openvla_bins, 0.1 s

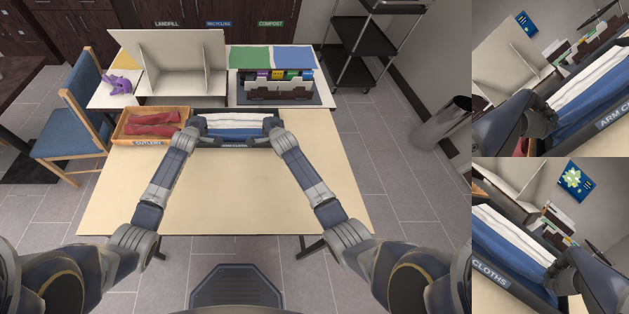R 122 -97 845, -3 24 97, -6 -97 23, 0, tips 13 38 126, 20 52 126, 3 51 125, -13 47 122, -27 49 110. L -133 -100 849, 2 23 97, -7 97 -23, 0, tips 15 -41 125, 24 -52 126, 4 -51 125, -13 -47 122, -27 -49 109. Base. Head 0 56. Camera 707, 0 -56 -83

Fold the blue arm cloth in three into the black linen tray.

128 130 127 128 128 128 0 128 128 128 128 128 128 128 128 128 128 128 128 128 128 128 128 130 128 128 128 128 0 128 128 128 128 128 128 128 128 128 128 128 128 128 128 128 128 128 128 128 128
